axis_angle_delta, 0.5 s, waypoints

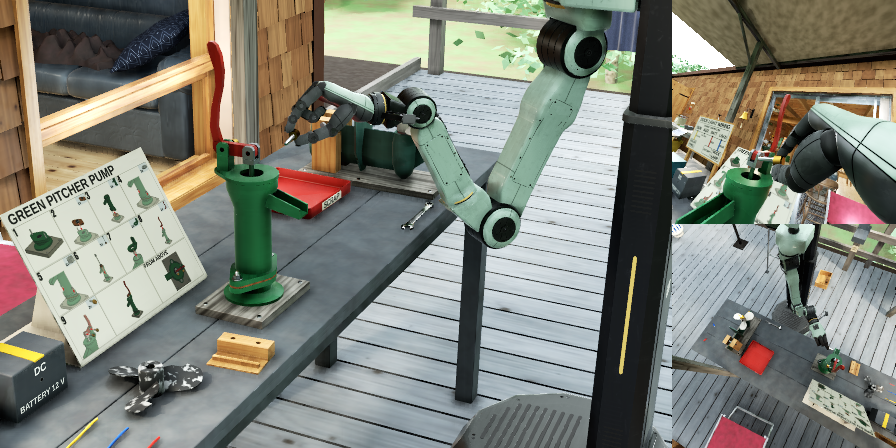R 499 463 1117, 50 69 -53, 59 18 79, 4, tips 20 38 148, 22 69 150, 8 54 76, -13 51 67. Base. Camera -402 2272 1761, 38 -84 -38, -91 -41 1

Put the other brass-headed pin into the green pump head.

position: 4.2 0.3 -1.9; rotation: 0.96 0.10 -0.26 11.8; gripper: 0.0; thumb: 0.3 1.7 -0.5; index: 0.2 -1.5 -0.6; middle: 0.0 -0.1 0.1; ring: 0.0 0.0 0.0
